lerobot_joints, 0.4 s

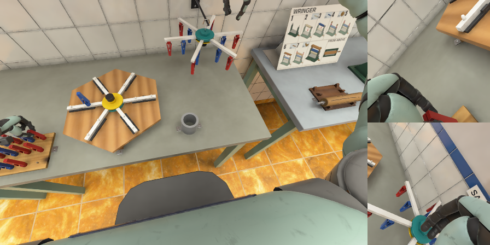R joints 78 69 -47 85 117 -86 24, 580 -265 352, 0 0 -100, 82 57 0, 26, tips 13 20 105, 18 59 105, 3 59 105. L joints 1 57 8 98 76 -70 22, 441 497 74, 0 0 -100, -100 0 0, 1, tips 13 -29 104, 13 -48 105, 5 -37 56. Torso joints 278. Base. Camera 107 -13 587, 46 -11 -88, -19 -98 2
{"right_j1.pos": 78.0, "right_j2.pos": 68.7, "right_j3.pos": -46.6, "right_j4.pos": 84.7, "right_j5.pos": 116.9, "right_j6.pos": -86.0, "right_j7.pos": 23.8, "right_grip.pos": 32, "right_thumb_x.pos": 12.7, "right_thumb_y.pos": 20.0, "right_thumb_z.pos": 104.7, "right_index_x.pos": 17.7, "right_index_y.pos": 58.7, "right_index_z.pos": 105.0, "right_middle_x.pos": 3.1, "right_middle_y.pos": 58.7, "right_middle_z.pos": 105.5, "left_j1.pos": 0.9, "left_j2.pos": 57.1, "left_j3.pos": 8.4, "left_j4.pos": 97.6, "left_j5.pos": 75.6, "left_j6.pos": -70.2, "left_j7.pos": 21.8, "left_grip.pos": 2, "left_thumb_x.pos": 13.0, "left_thumb_y.pos": -28.7, "left_thumb_z.pos": 104.0, "left_index_x.pos": 13.4, "left_index_y.pos": -48.0, "left_index_z.pos": 104.9, "left_middle_x.pos": 5.3, "left_middle_y.pos": -37.0, "left_middle_z.pos": 55.6, "t1.pos": 277.9, "forward.pos": 0.0, "left.pos": 0.0, "turn_left.pos": 0.0}

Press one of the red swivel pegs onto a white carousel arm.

{"right_j1.pos": 78.0, "right_j2.pos": 68.6, "right_j3.pos": -46.7, "right_j4.pos": 84.5, "right_j5.pos": 116.9, "right_j6.pos": -86.0, "right_j7.pos": 23.8, "right_grip.pos": 32, "right_thumb_x.pos": 12.9, "right_thumb_y.pos": 20.4, "right_thumb_z.pos": 104.7, "right_index_x.pos": 17.7, "right_index_y.pos": 58.8, "right_index_z.pos": 105.0, "right_middle_x.pos": 3.2, "right_middle_y.pos": 58.8, "right_middle_z.pos": 105.5, "left_j1.pos": 7.0, "left_j2.pos": 59.4, "left_j3.pos": 5.8, "left_j4.pos": 103.5, "left_j5.pos": 76.1, "left_j6.pos": -78.5, "left_j7.pos": 34.1, "left_grip.pos": 0, "left_thumb_x.pos": 13.8, "left_thumb_y.pos": -41.4, "left_thumb_z.pos": 99.4, "left_index_x.pos": 15.4, "left_index_y.pos": -35.8, "left_index_z.pos": 100.0, "left_middle_x.pos": 5.3, "left_middle_y.pos": -38.1, "left_middle_z.pos": 52.6, "t1.pos": 277.8, "forward.pos": 0.0, "left.pos": 0.0, "turn_left.pos": 0.0}
